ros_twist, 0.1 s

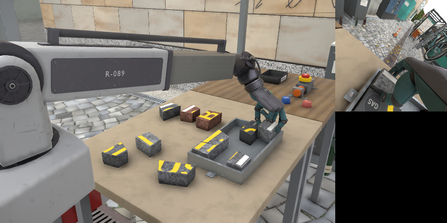R 759 -294 70, 0 0 -100, -10 -99 0, 50, tips 15 14 122, 24 80 123, 7 79 123, -8 29 64, -17 31 57. Base. Camera -190 -474 533, 78 48 -41, 52 -86 -2

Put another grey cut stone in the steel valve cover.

twist: {linear: {x: -0.002, y: -0.003, z: -0.014}, angular: {x: 0.00, y: 0.00, z: 0.00}}
gripper: {position: 0.036}
thumb: {thumb_x: 0.000, thumb_y: 0.000, thumb_z: 0.000}
index: {index_x: 0.000, index_y: 0.000, index_z: 0.000}
middle: {middle_x: 0.000, middle_y: 0.000, middle_z: 0.000}
ring: {ring_x: 0.000, ring_y: 0.000, ring_z: 0.000}
little: {little_x: 0.000, little_y: 0.000, little_z: 0.000}
cmd_vel: {linear: {x: 0.000, y: 0.000}, angular: {z: 0.00}}
